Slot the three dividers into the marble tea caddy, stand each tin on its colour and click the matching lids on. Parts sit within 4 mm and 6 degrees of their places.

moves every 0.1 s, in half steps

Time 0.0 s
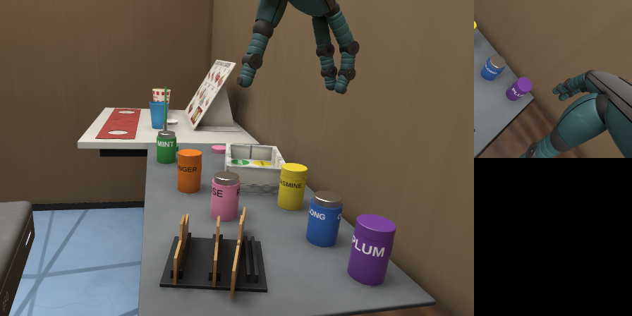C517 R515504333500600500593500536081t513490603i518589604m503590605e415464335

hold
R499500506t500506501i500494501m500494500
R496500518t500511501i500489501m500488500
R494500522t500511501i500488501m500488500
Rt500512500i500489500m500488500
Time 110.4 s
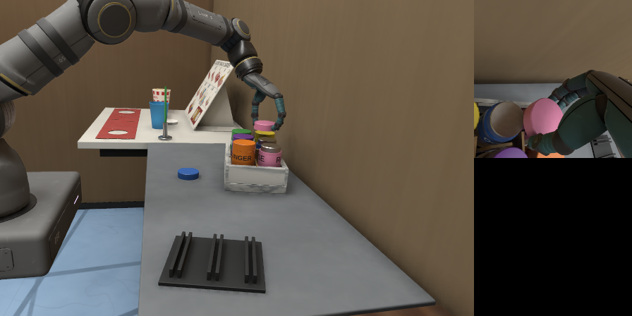C517 R522537442499600500577501436044t512510605i518567605m503567605e444486401

R520534454e516508482
R510524480500504500500e510506488
R504512493
hold
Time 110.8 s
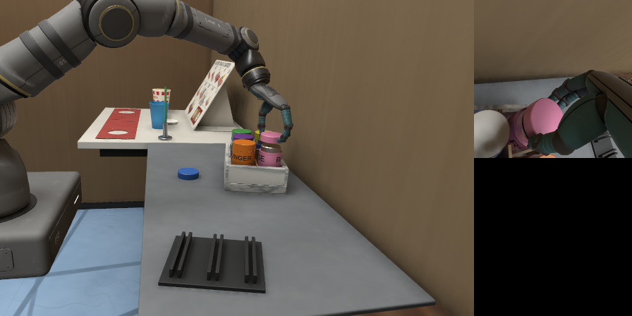C517 R524542437499600500573501432044t512510605i518567605m503567605e447487399

hold
R499506498
R498514499
R499518498
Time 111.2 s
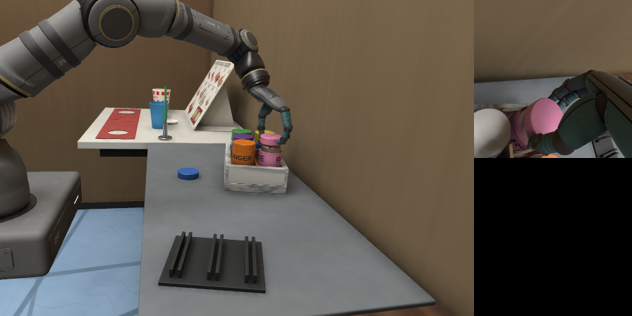C517 R524543437499600500573501432044t512510605i518567605m503567605e447487399

R500518500
R501518498
R500518500
R501518498
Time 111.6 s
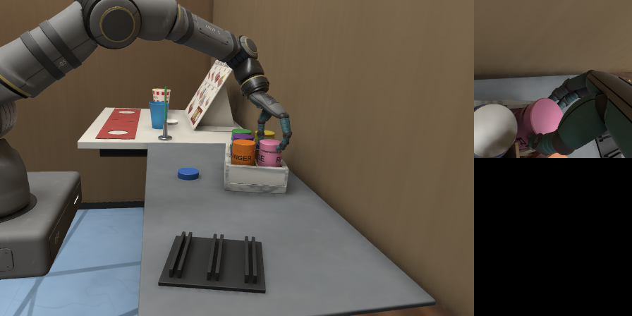C517 R524546437499600500573501432044t512510605i518567605m503567605e447488399

R501518498
R501518498
R501520498
R500518500
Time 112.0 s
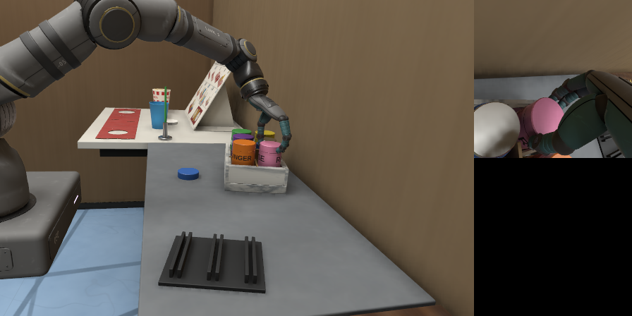C517 R524548437500600500573500432044t512510604i518567605m503567605e447488399

R500518500t504531492m501489497
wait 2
R500510500t501516498i499489499m500494500
R500504500t499500500i500499500m500500501
R500502500t500499500i500501500m500501500
Rt500499500i500501500m500501500
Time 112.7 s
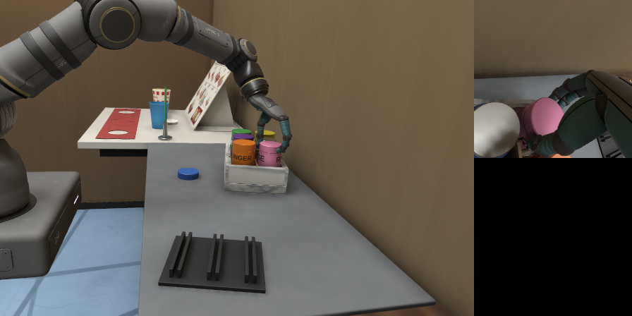C517 R524548437499600500573500432048t512508604i518569605m503568605e447488399

Rt500499500i500502500m500502500
R501498498t500499500
R501480498t500492500i500508500m500508500
R499458498i500509500m500509500
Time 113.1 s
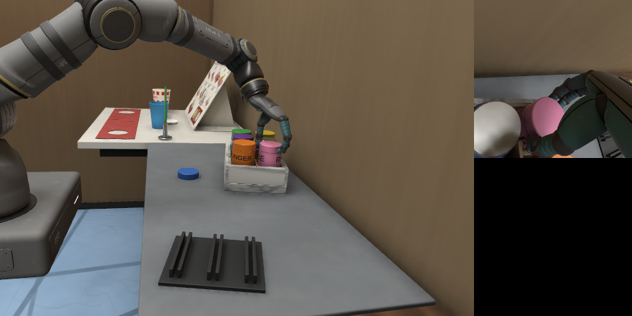C517 R524547437499600500573501432054t512506605i518572605m503572605e447488399

R489436501i500505500m500506500
R474424505t500498500
R443438510
R412462513t500501500
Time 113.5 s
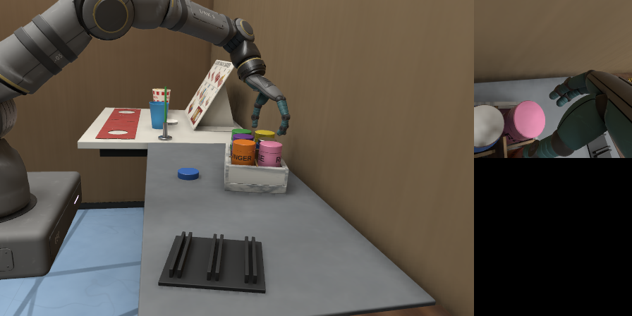C517 R520536438499600500573501432065t512500605i518578605m503578605e443483398

R390494517
R379516520
R377536521e448460486
R379548520
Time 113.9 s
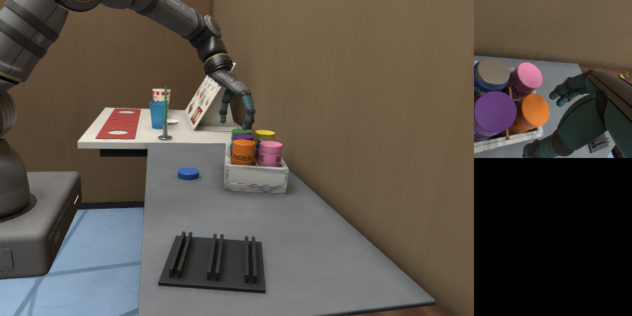C517 R500537441500600500573500432064t512501604i518578605m503578605e432474396

R386562518
R397572517
R414586514
R436592510500500500500
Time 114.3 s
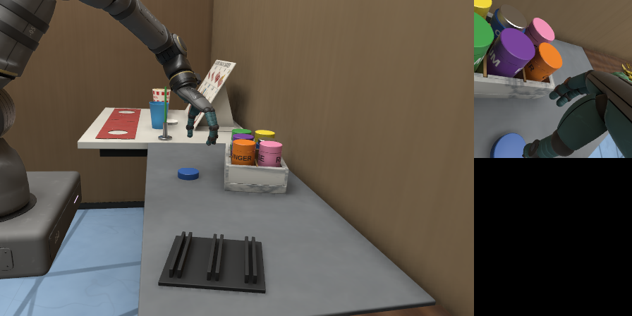C517 R481549444500600500573500432064t512501604i518578605m503578605e427471396

R463584505
R482566503
R496540501
hold
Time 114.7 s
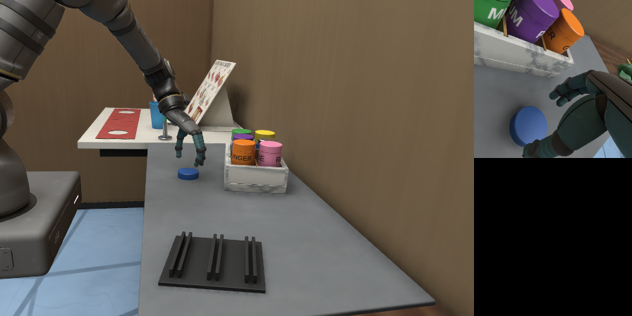C517 R476562445500600500573500432064t512501604i518578605m503578605e430474399

hold
hold
R503510497
R503522497
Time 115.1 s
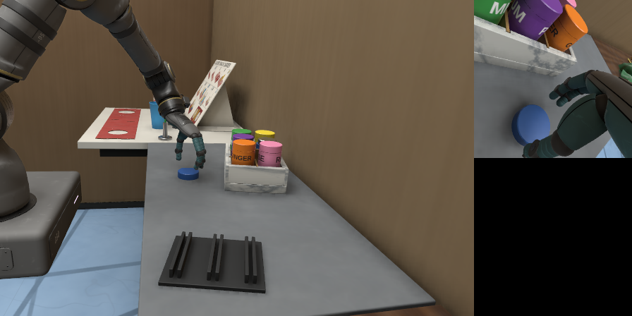C517 R476563445500600500573500432064t512501604i518578605m503578605e430474399

R503532497
R502534499t500503500i500498500m500497500
R502528499t500505500i500495500m500495500
R501522498
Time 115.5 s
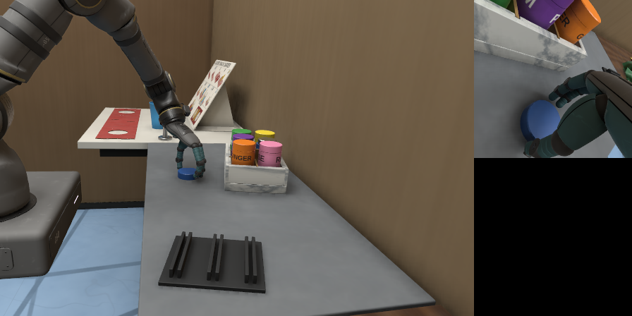C517 R477569445500600500573500432057t512504605i518574605m503574605e432476401

R501512498t500505500i500495500m500495500
Rt500505500i500495500m500495500
Ri500495500m500495500
Rt500504500i500495500m500495500
Rt500499500i499500500m500495500
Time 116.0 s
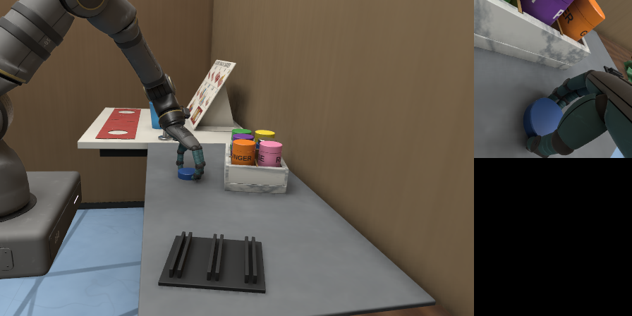C517 R477570445500600500573500432048t513508605i518569605m503569605e433477402

Rt500506500i500497500m500499500
Rt501519498i499490499m501496499
Rt502530494i500482497m501492498
Rt502530493i499481496m501490497
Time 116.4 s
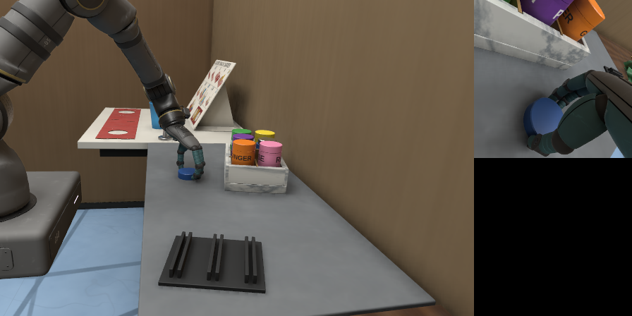C517 R477570445500600500573500432045t513511605i518568606m503568605e433477402

R501496498t502530492i499479495m500487497
R501482498
R502460499t503530492e490488484
R508430500500498500500t503531492i499480496m501489497e480480475
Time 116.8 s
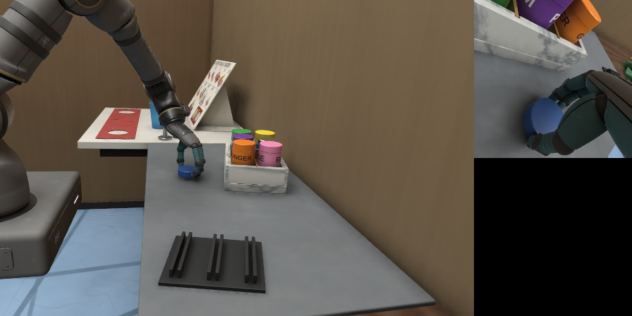C517 R477567445500600500573500432044t513510604i518567605m503567605e432476401

R516406501500496500500
R532392504500494500500
R549392504500492500500
R571404507500492500500
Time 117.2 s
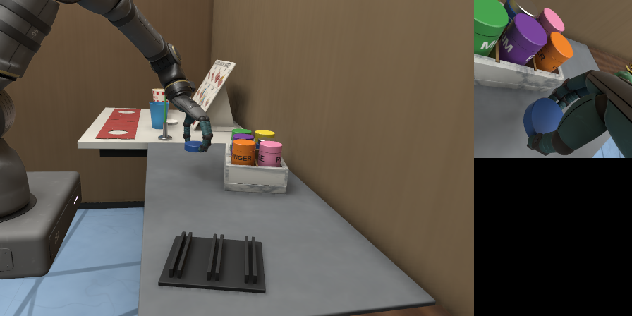C517 R481550446500600500575500434044t513510605i518567605m503567605e428472396

R589418510500492500500
R605440511500494500500
R615458514500492500500
R619474513500492500500
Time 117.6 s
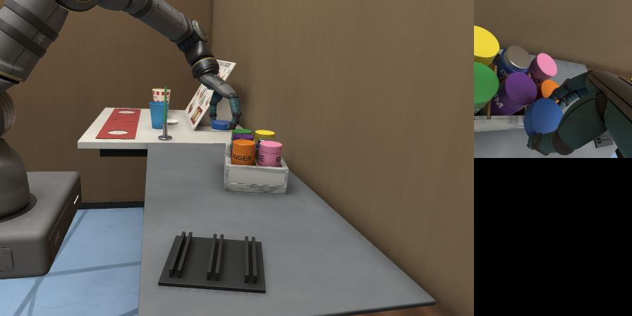C517 R498538448499600500578501438044t513510605i518567605m503567605e434476398

R621484514500492500500
R615500514501494498500
R605514513501494498500
R575530508
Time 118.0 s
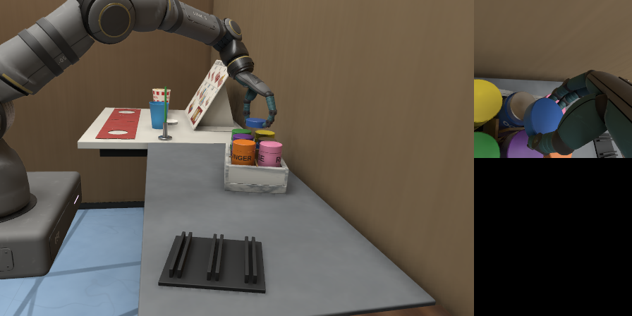C517 R518537451499600500581501441044t513510605i518567605m503567605e444488405

R544536505
R518528503
hold
hold
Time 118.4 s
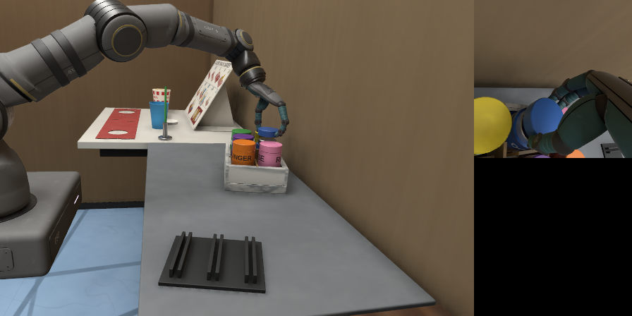C517 R524542451499600500581501441044t513510605i518567605m503567605e447493407

hold
hold
R499504498502500499500
R496510499e503496489
R496516499
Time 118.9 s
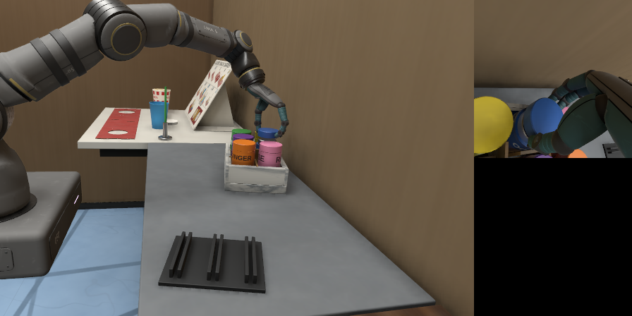C517 R523543451500600501581500442044t513510605i518567605m503567605e447492407

R499518498
R501518498
R501518498
R501518498
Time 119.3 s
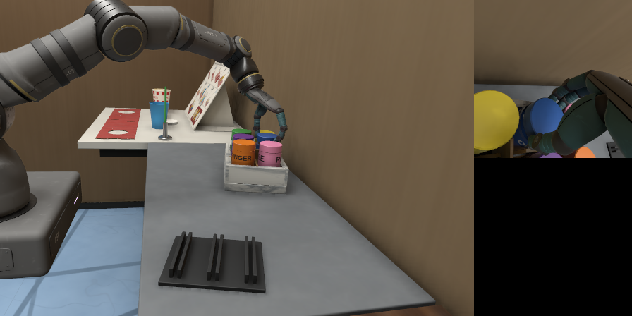C517 R523546451500600501581500441044t513510605i518567605m503567605e448493406

R501518498
R501518498
R501520498
hold
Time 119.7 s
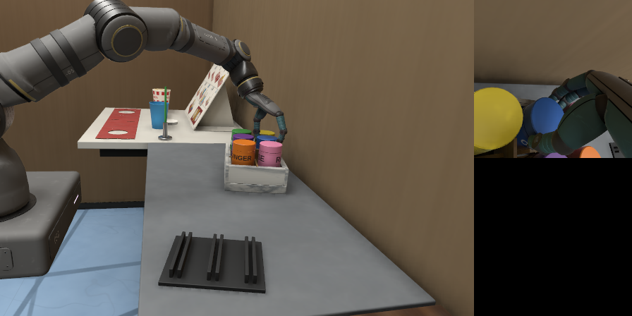C517 R523548451501600501581500442044t513511605i518567605m503567605e448493406

hold
R500516500
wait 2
R500508500t500516498i499490499m501494500
R500502500t500499500i500499500m500499500
R500502500i500501500m500501500
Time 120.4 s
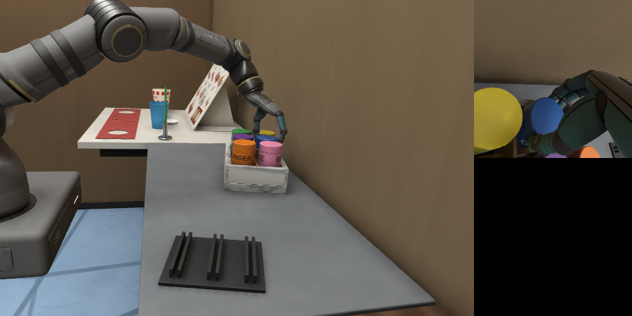C517 R523548451500600501581500441047t513509605i518568605m503568605e448493406

Rt500499500i500501500m500501500
Rt500499500i500502500m500502500
R501500498t500498500i500502500m500503500
R501488498t500494500i500506500m500507500
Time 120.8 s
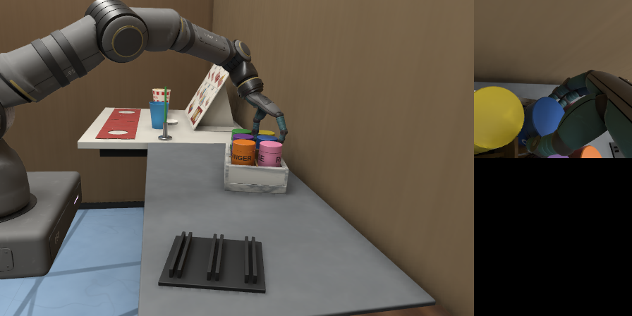C517 R523548452500600501581501442051t513507605i518571605m503571605e448493406

R501472498t500496500i499505500m500505500
R497450497t500499500i499502500m501502500
R492432493t500498500i500502500m501502500
R477422485t500492500i500508500m500508500
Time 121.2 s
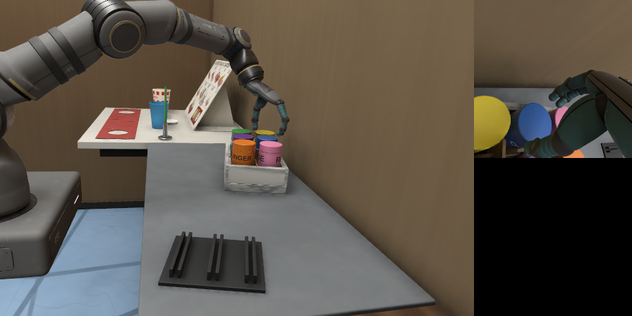C517 R522539451500600501581500442060t513503605i518575605m504576605e447491406

R461420478t500487499i500510500m500513500
R443430468t500488498i500509499m500512500
R432440461t500493499i500506499
R431456458i500505499
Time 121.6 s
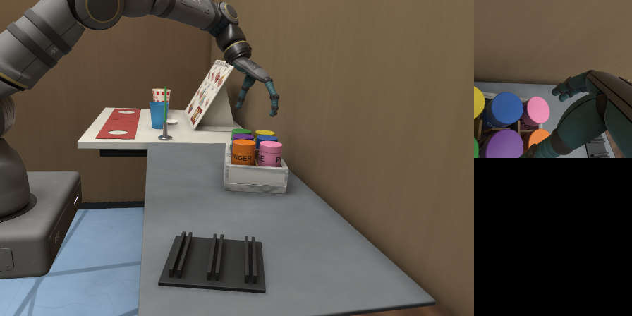C517 R513527446501600501581500442081t513489603i518587605m503589605e440481400

R436466462
R449476470
R463482478
R479490485
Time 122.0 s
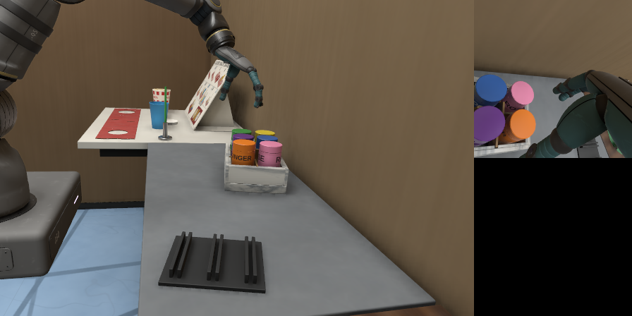C517 R504523441500600501581500442081t513489603i518589604m503589605e431473394

R492496493e498496491
hold
hold
hold
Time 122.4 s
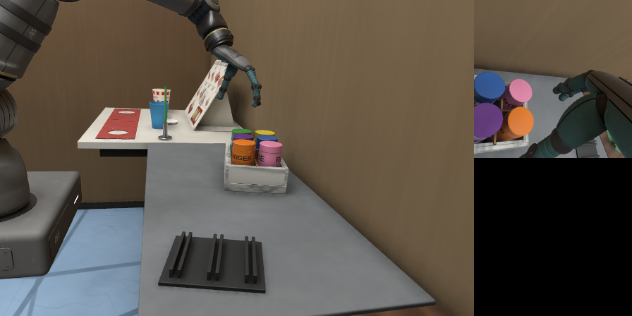C517 R503523441500600501581500441081t513489603i518589604m503589605e430472393

hold
hold
hold
hold
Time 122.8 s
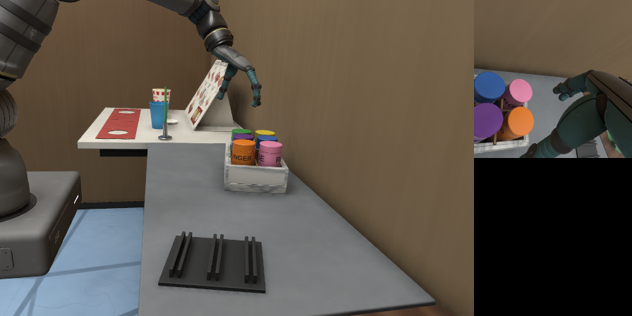C517 R503523441500600501581500441081t513489603i518589604m503589605e431472393

hold
hold
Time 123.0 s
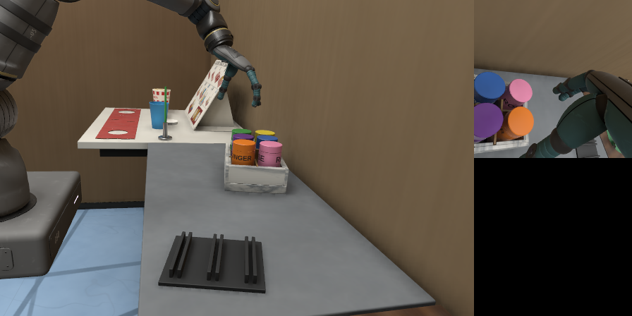C517 R503523441500600501581500442081t513489603i518589604m503589605e431472393

hold
hold
hold
hold
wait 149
done
